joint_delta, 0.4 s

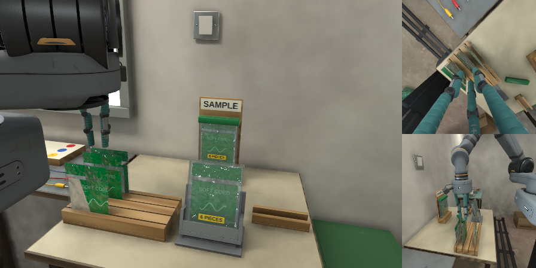R joints 64 -93 34 110 -10 45 107, 427 28 1002, -4 -1 -100, 100 -2 -4, 29. Torso joints 869. Camera -135 -344 1233, 93 19 -32, 21 -98 2

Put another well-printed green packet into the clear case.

R536462576481528431514500
